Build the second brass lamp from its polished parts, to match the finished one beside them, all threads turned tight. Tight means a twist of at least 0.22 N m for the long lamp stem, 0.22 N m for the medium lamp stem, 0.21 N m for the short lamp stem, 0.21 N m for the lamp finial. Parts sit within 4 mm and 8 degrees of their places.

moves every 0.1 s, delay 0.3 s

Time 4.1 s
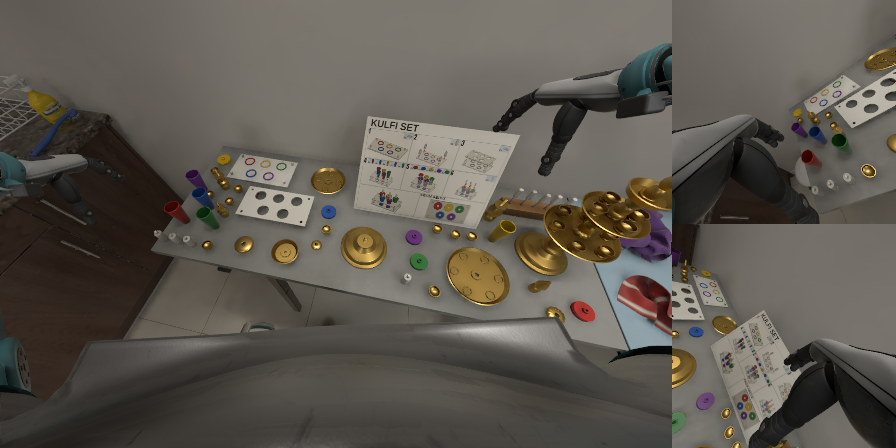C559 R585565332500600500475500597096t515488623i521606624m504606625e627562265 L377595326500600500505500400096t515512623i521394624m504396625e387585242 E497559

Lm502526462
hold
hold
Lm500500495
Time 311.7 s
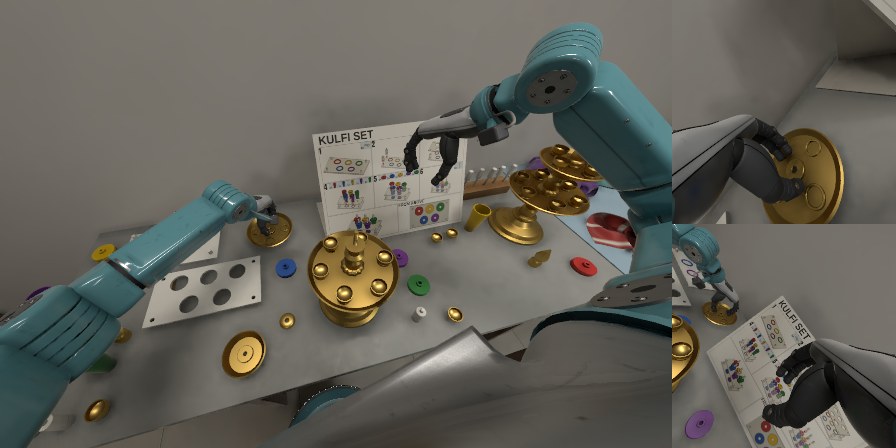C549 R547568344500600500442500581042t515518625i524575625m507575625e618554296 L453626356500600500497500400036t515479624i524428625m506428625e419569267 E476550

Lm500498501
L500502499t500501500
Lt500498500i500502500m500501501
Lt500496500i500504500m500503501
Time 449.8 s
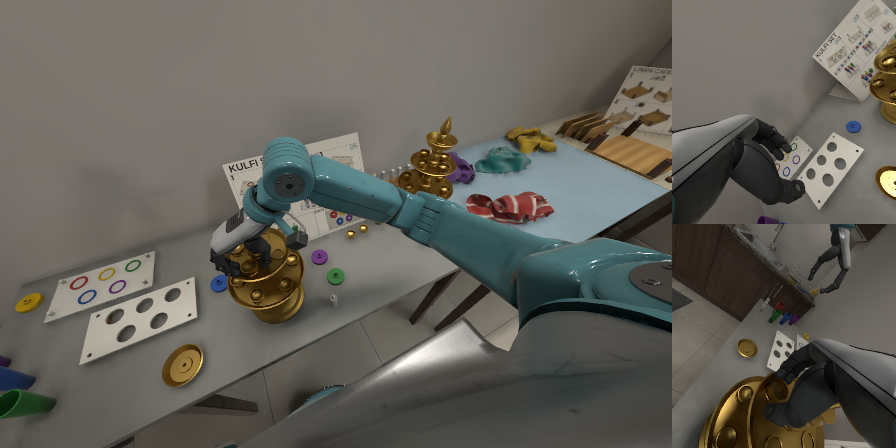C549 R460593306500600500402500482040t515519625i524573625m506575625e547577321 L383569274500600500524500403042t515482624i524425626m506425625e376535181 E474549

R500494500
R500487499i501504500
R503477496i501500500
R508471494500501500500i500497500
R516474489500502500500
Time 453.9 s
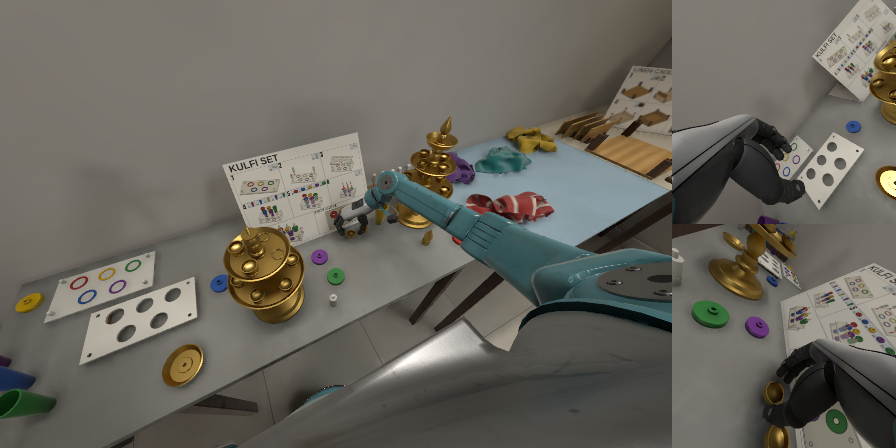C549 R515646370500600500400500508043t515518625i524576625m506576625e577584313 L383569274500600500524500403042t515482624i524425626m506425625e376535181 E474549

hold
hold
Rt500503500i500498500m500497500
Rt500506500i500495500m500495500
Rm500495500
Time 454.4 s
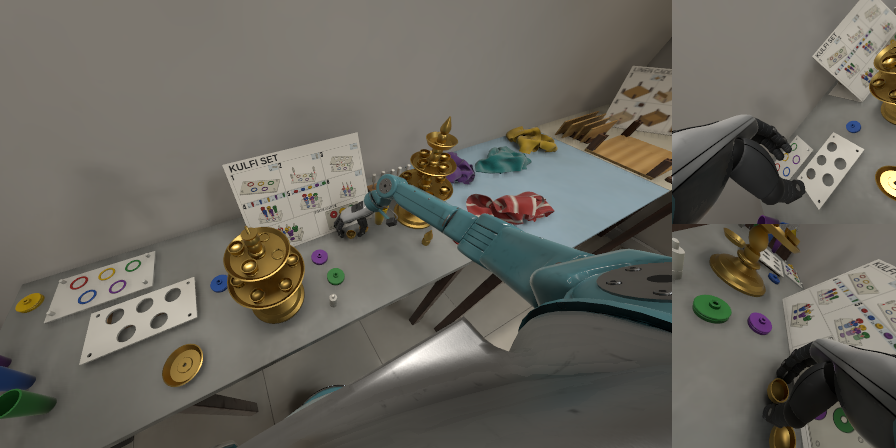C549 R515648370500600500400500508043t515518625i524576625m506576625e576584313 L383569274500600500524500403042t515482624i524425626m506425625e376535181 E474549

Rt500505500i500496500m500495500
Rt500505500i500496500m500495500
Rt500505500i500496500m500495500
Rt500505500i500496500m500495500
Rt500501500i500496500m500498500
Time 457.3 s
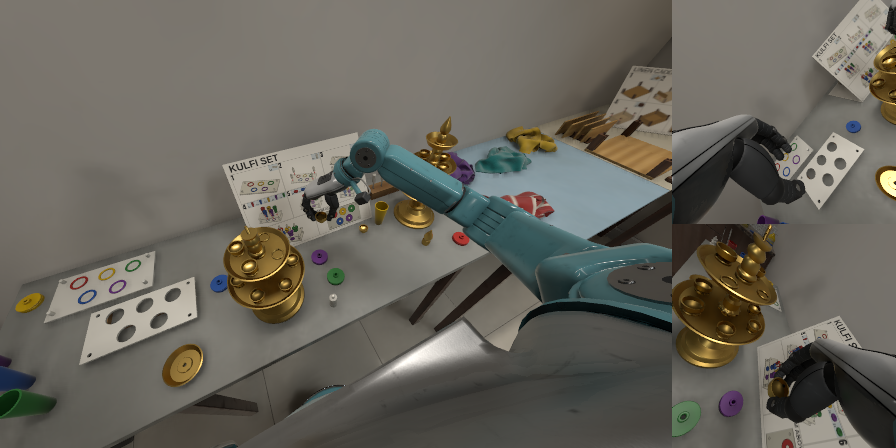C549 R490602349500600500403500523023t515529624i524567626m507566625e574576319 L383569274500600500524500403042t515482624i524425626m506425625e376535181 E474549

R463477471499504501500
R463489471500504500500
R466500473500503500500
R475505479
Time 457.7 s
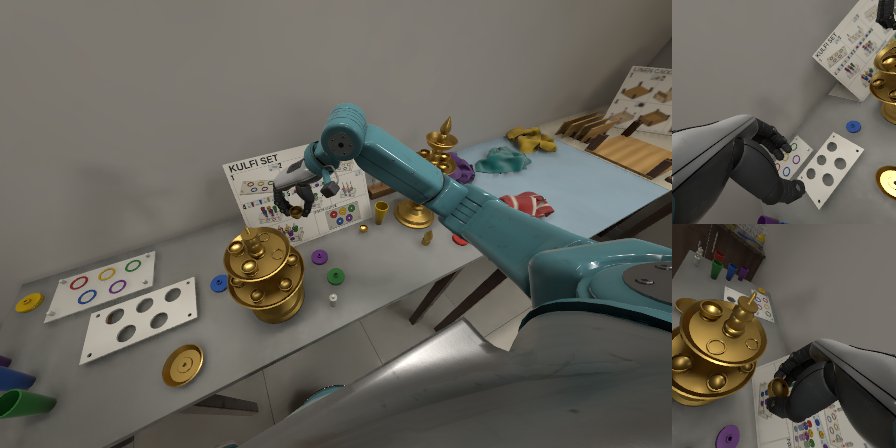C549 R475588338500600500405500530023t515529624i524567626m507566625e559574323 L383569274500600500524500403042t515482624i524425626m506425625e376535181 E474549

R485505487500501500500
R493503495
R498501499
hold
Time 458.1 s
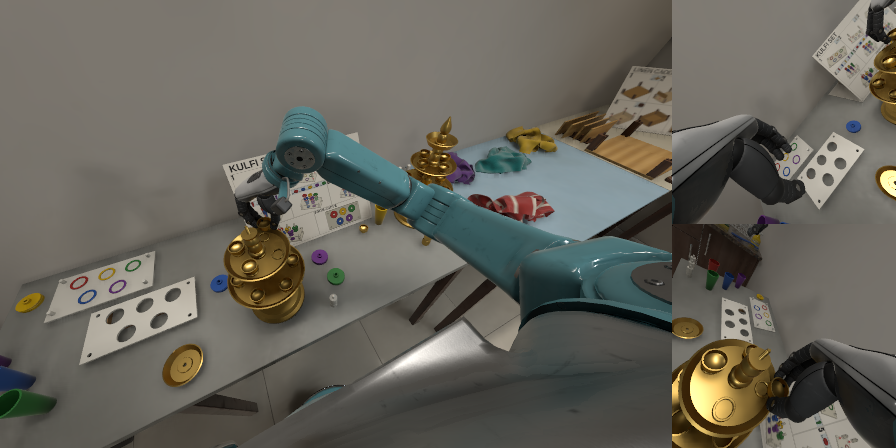C549 R463588328500600500406500533023t515529624i524567626m507566625e549575322 L383569274500600500524500403042t515482624i524425626m506425625e376535181 E474549

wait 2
R500503500
R501506500
R501508500
R500508500
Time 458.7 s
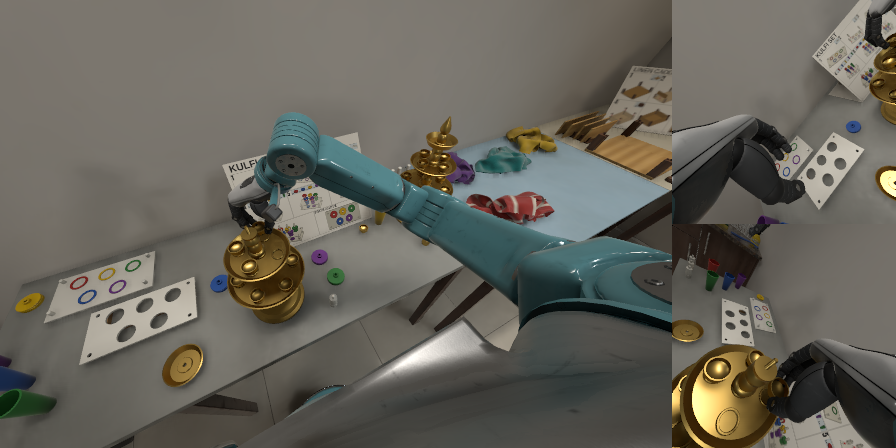C549 R462589327500600500406500534023t515529624i524567626m507566625e548575322 L383569274500600500524500403042t515482624i524425626m506425625e376535181 E474549

R500507500
R500506500
hold
hold
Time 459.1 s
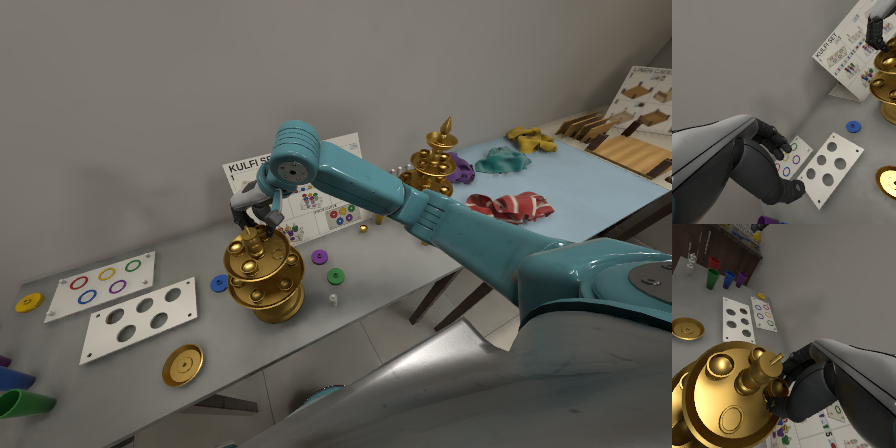C549 R462592327500600500406500534023t515529624i524567626m507566625e549577321 L383569274500600500524500403042t515482624i524425626m506425625e376535181 E474549

hold
Rt500505499i499497499m500498499
Rt500501500i500499500m500499500
Rt500499500i500501500m500501500
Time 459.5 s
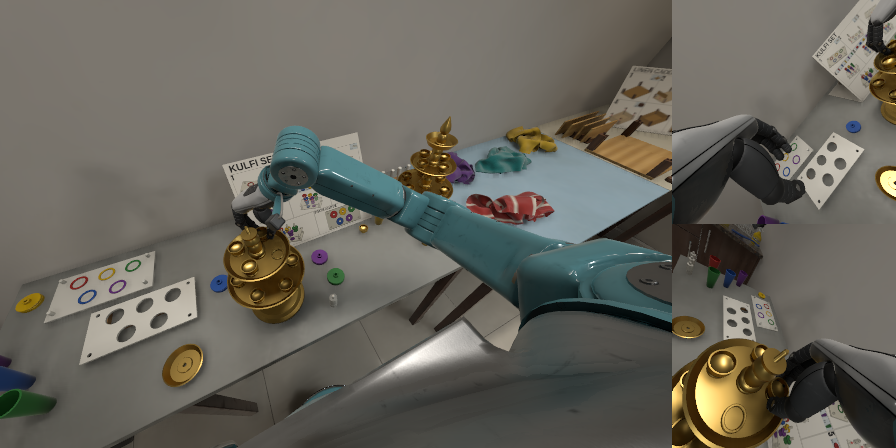C549 R462593327500600500406500534023t515529624i524567626m507566625e549577321 L383569274500600500524500403042t515482624i524425626m506425625e376535181 E474549

Rt500499500i500502500m500502500
Rt500498500i500503500m500503500
Rt500498500i500503500m500503500
Rt500492500i500507500m500509500
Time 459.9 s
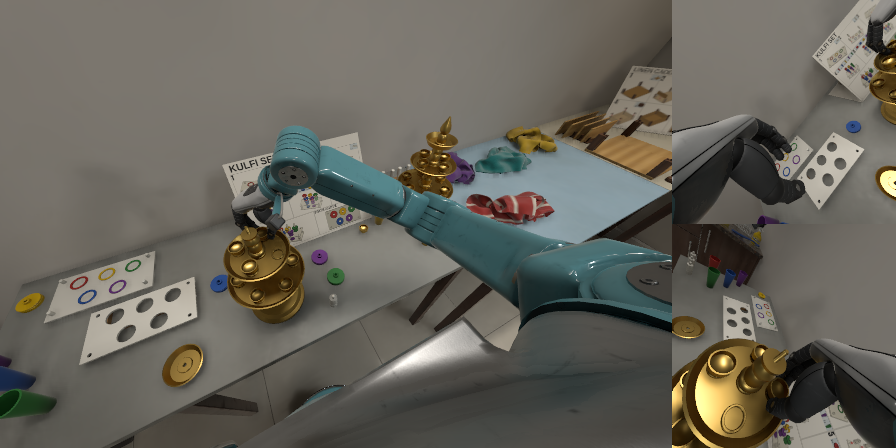C549 R462593327500600500406500534026t515526625i524568626m507567625e549577321 L383569274500600500524500403042t515482624i524425626m506425625e376535181 E474549

Rm500510500
Ri500503500m499510500
R500501501m499508501
hold
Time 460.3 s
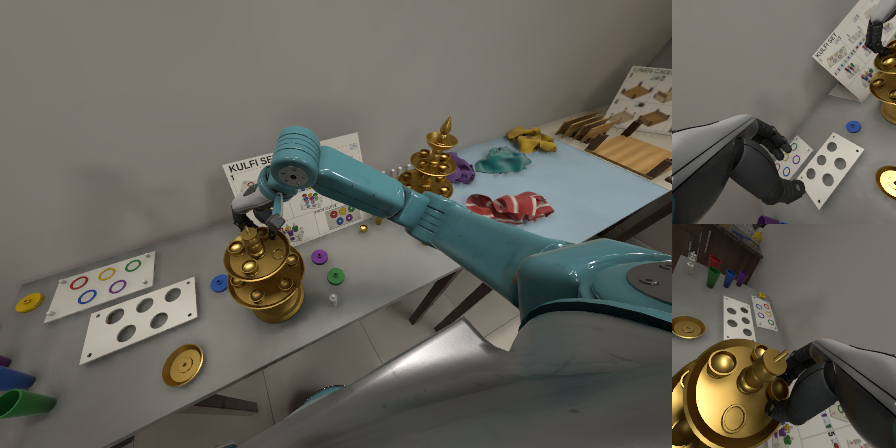C549 R462593327500600500406500534040t515520625i524575626m507574624e549577321 L383569275500600500524500403042t515482624i524425626m506425625e376535181 E474549

R500501502
R500498502
R500492502m499506502
R501485503
R504478503501499500500m500497500
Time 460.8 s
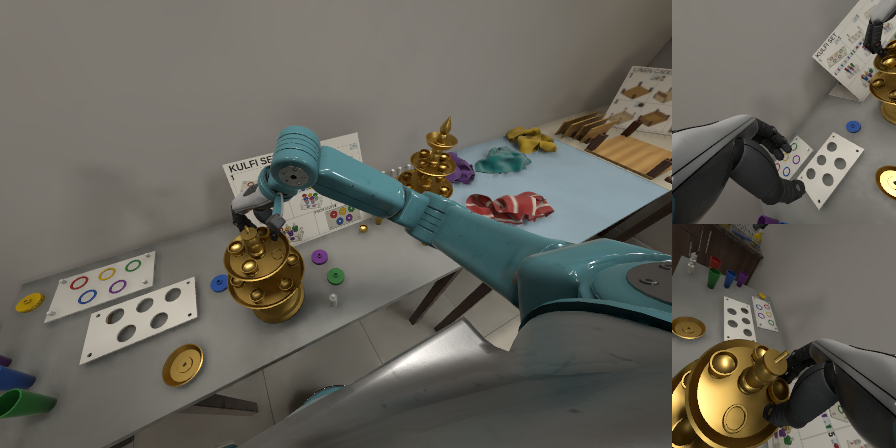C549 R462592327500600500406500534042t515518625i524575626m506576625e549577321 L383569275500600500524500403042t515482624i524425626m506425625e376535181 E474549

R511478508501498500500m501495500
R521487516502496499500m501495499
R530498522503494499500
R536508526503492499500
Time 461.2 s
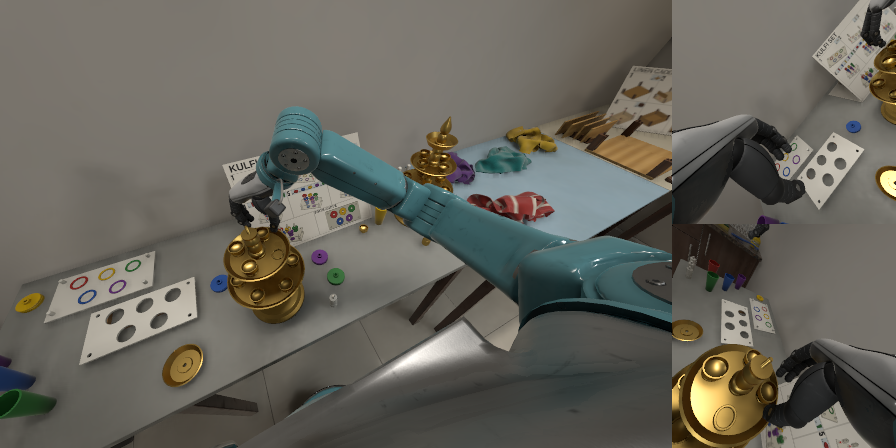C549 R464585329500600501405500532043t515518625i524575626m506578626e549573324 L383569274500600500524500403042t515482624i524425626m506425625e376535181 E474549

R537517528503491499500
R535525527504491499500
R533531525504491499500
R532534524504491499500
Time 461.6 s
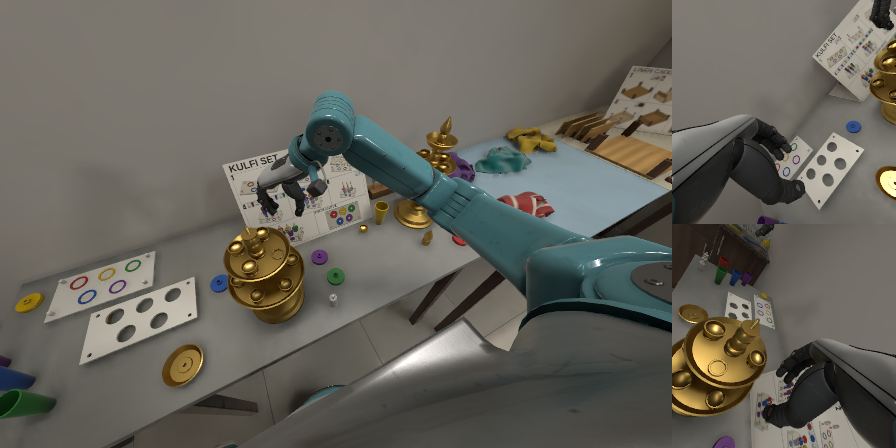C549 R478587340501600506402500522042t515518625i524575626m507575625e564573323 L383569274500600500524500403042t515482624i524425626m506425625e376535181 E474549

R531536523504492500500
R530537522504492500500
R530537522504492500500
R530536522504492500500
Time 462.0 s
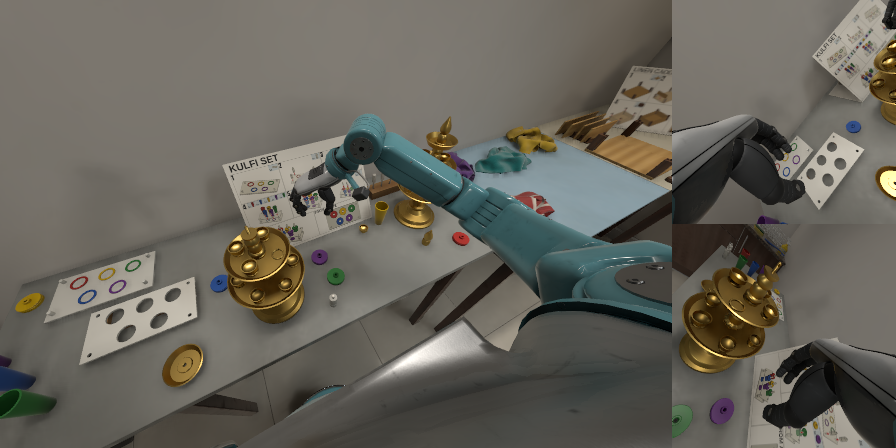C549 R494603352500599512400499507042t515518625i524575626m507575625e579575318 L383569274500600500524500403042t515482624i524425626m506425625e376535181 E474549

R530536522504492500500
R530535523504492500500
R531534523504493500500
R532534524504493500500
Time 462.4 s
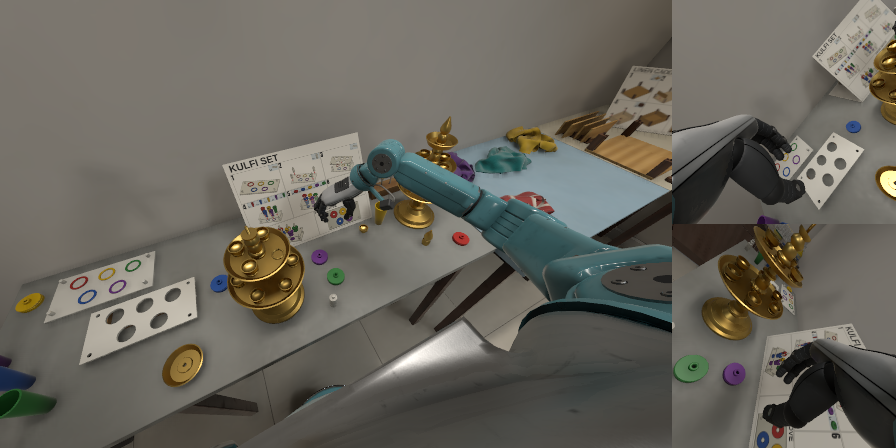C549 R505617360499599517400499496042t515518625i524575626m507575625e587577314 L383569274500600500524500403042t515482624i524425626m506425625e376535181 E474549

R531532523503494500500
R529528522503495500500
R524522517502496500500
R516515511501497499500
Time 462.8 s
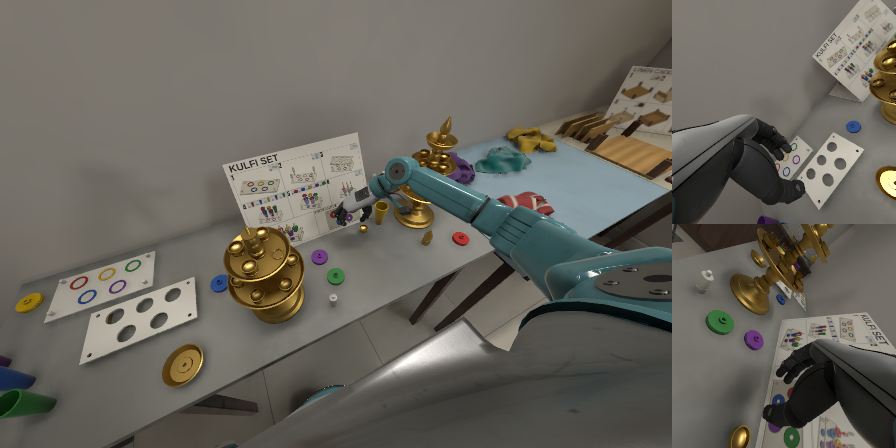C549 R519632370496598521401499486042t515518625i524575626m507575625e588579312 L383569274500600500524500403042t515482624i524425626m506425625e376535181 E474549

R508508507
R503503503
R500500501501500500500
hold
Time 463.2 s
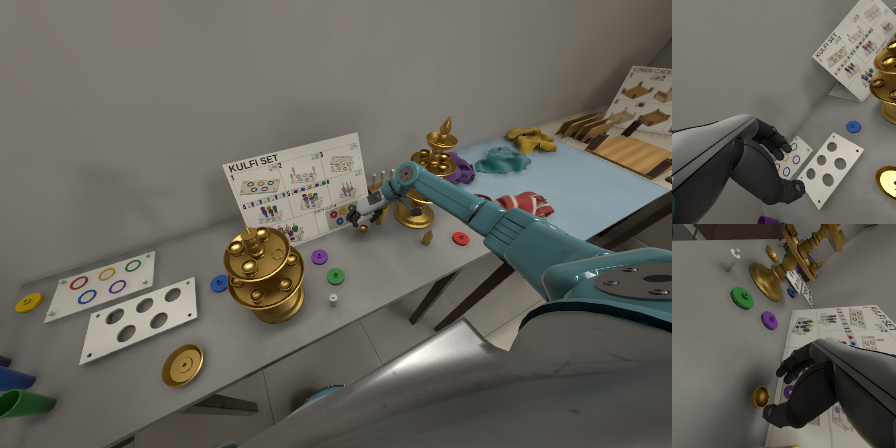C549 R526639376495597523402500482042t515518625i524575626m507575625e586580312 L383569274500600500524500403042t515482624i524425626m506425625e376535181 E474549

R500500500
hold
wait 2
R500504500i500501500m500501500
R500510500
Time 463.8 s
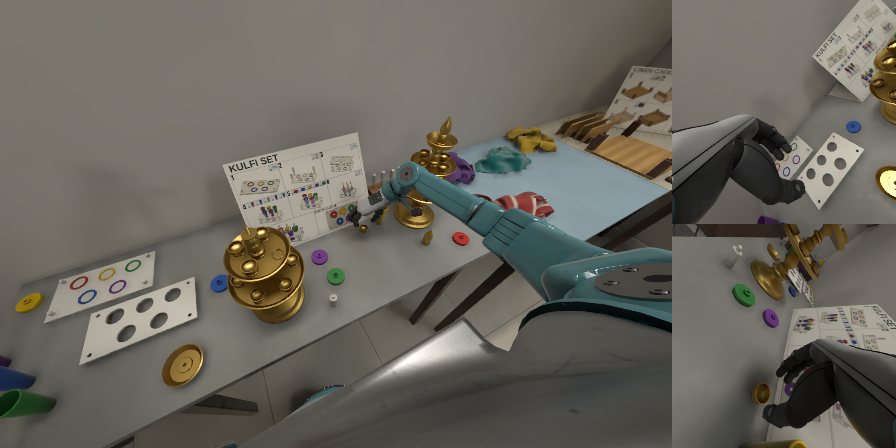C549 R526639376495597524402500482042t515518625i524575626m507575625e586580312 L383569274500600500524500403042t515482624i524425626m506425625e376535181 E474549

R500516499
R500519499
R500516500
R499511500
R500505500
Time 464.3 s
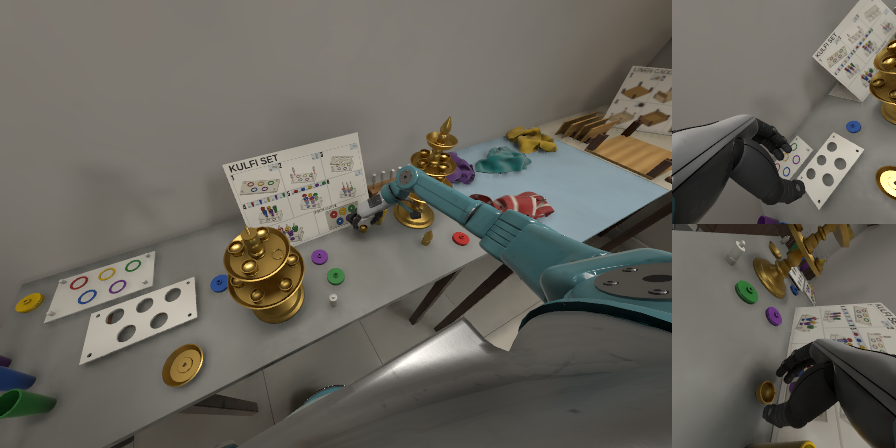C549 R526644376495597524402500482043t515518625i524576626m507576625e584582311 L383569274500600500524500403042t515482624i524425626m506425625e376535181 E474549

hold
hold
R500500500
Rt500503500i500496500m500497500
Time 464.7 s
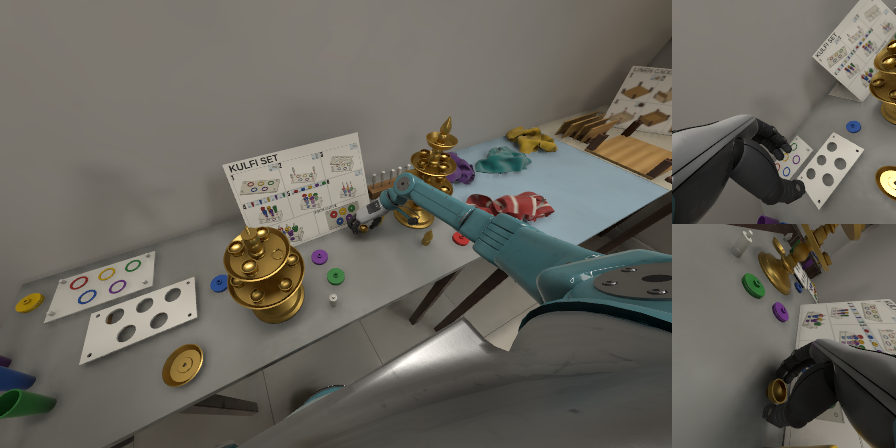C549 R526648376495597524402500482043t515518625i524576626m507576625e582583311 L383569274500600500524500403042t515482624i524425626m506425625e376535181 E474549

Rt500506500i500494500m500495500
Ri500494500m500495500
Rt500505500i500494500m500495500
Rt500505500i500494500m500495500
Rt500505500i500494500m500495500
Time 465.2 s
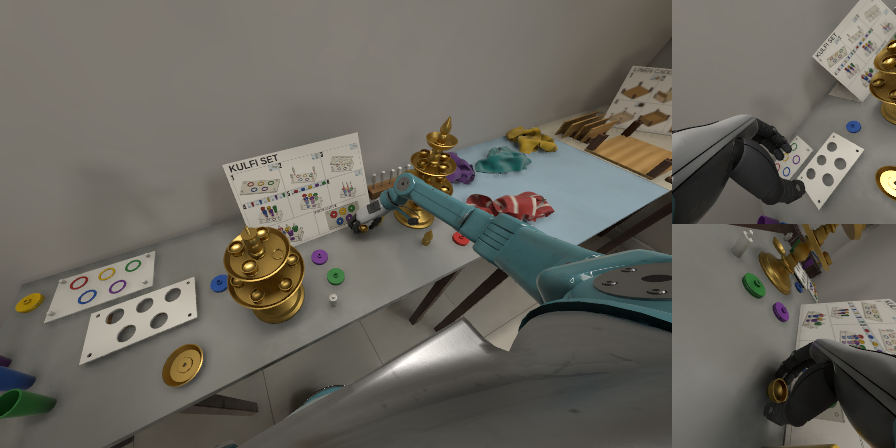C549 R526648376495597524402500482032t515523625i524570626m507571625e582583311 L383569274500600500524500403042t515482624i524425626m506425625e376535181 E474549

Rt500503500m500495500
Rt500500499i499499499m500495500
Rt501505499i499496499m500499500
Rt501510498i499495499m500499499
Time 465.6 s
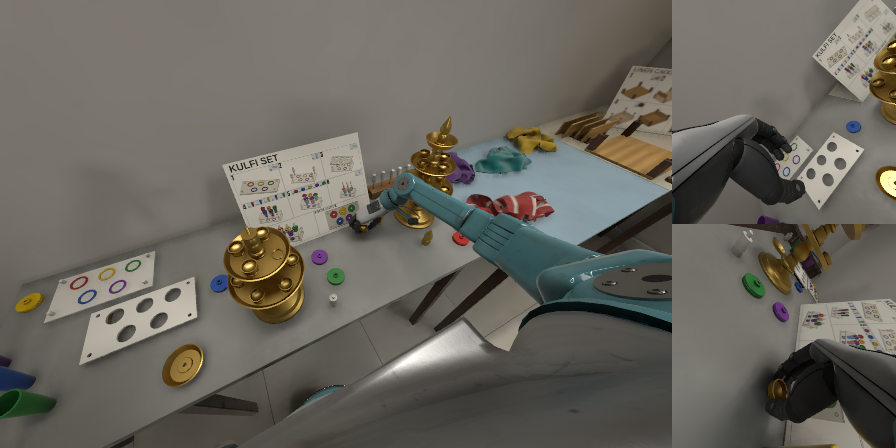C549 R526648376495597524402500482026t515525625i525566626m507566626e582583311 L383569274500600500524500403042t515482624i524425626m506425625e376535181 E474549

Rt501515497i499493499m500498498
Ri499493498m500496498
Rt502512497
hold
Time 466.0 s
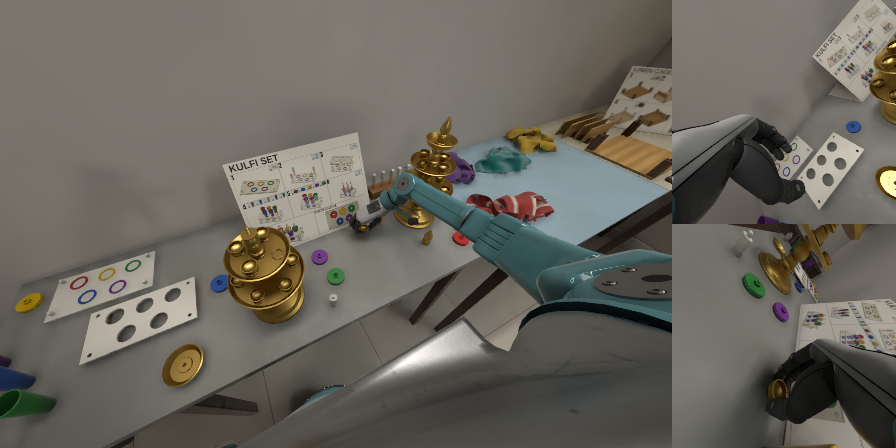C549 R526648376495597524402500482024t514527625i524565626m507566625e582583311 L383569274500600500524500403042t515482624i524425626m506425625e376535181 E474549

R500499500i499492498
R500496500
R500492500
R500484500
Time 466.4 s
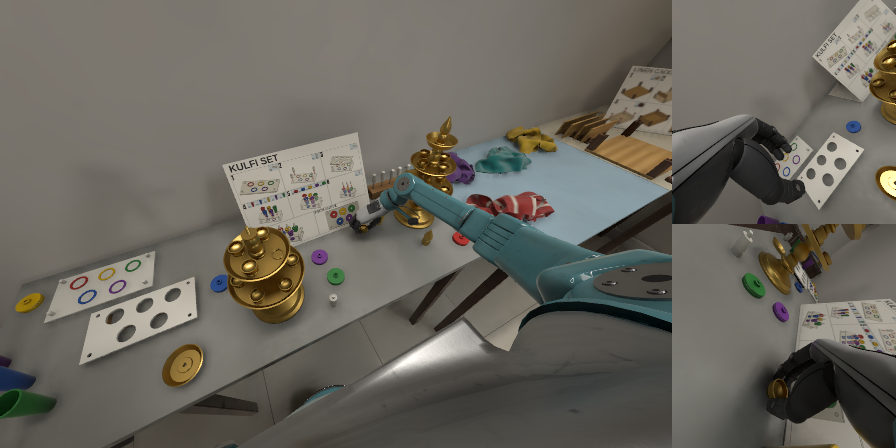C549 R526648376495597524402500482024t514527624i524565626m507566625e583583311 L383569274500600500524500403042t515482624i524425626m506425625e376535181 E474549

R499477499
R495471494500496500500
R490468488499491500500
R482466480499485500500
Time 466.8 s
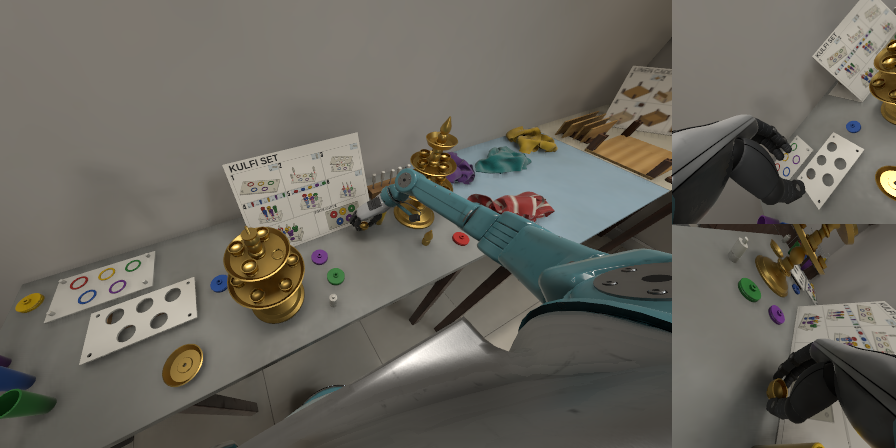C549 R526641376495597524402500482023t514527624i525566626m507566625e585581312 L383569274500600500524500403042t515482624i524425626m506425625e376535181 E474549

R476465474500481500500
R473465471500479500500
R473464470500478500500e492490511
R473464470499478500500e489490512
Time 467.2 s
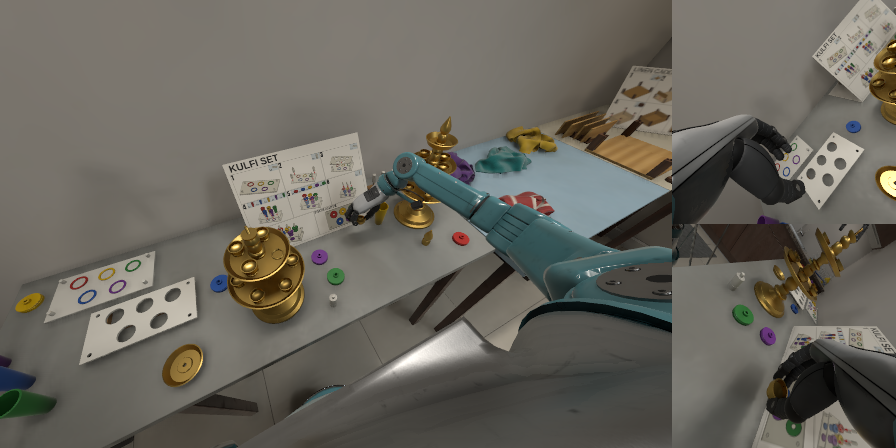C549 R518625366490597522409500459023t514527624i525566626m507566625e587577313 L383569274500600500524500403042t515482624i524425626m506425625e376535181 E474549

R474464470499478500500e484491513
R473464470499478500500
R473464471499478500500
R473464471499478500500
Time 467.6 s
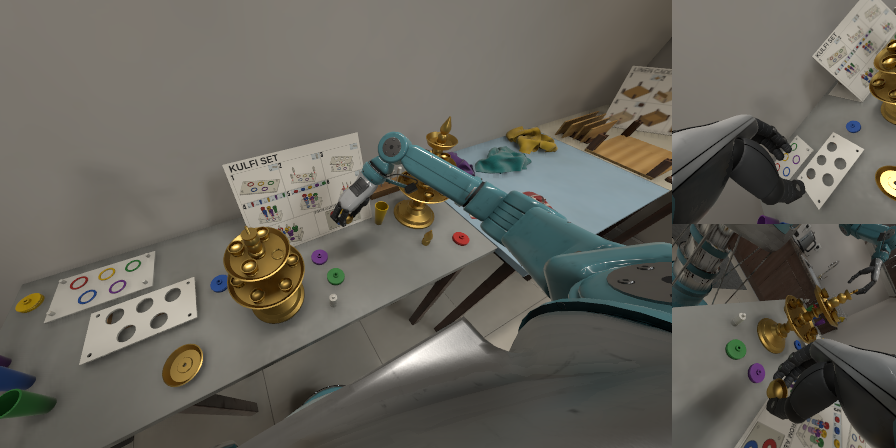C549 R506609353484597518427500432023t514527624i525566626m507566625e583573318 L383569274500600500524500403042t515482624i524425626m506425625e376535181 E474549

R473465471500478500500
R472468469500478500500
R470471467499479500500
R468479465499480500500
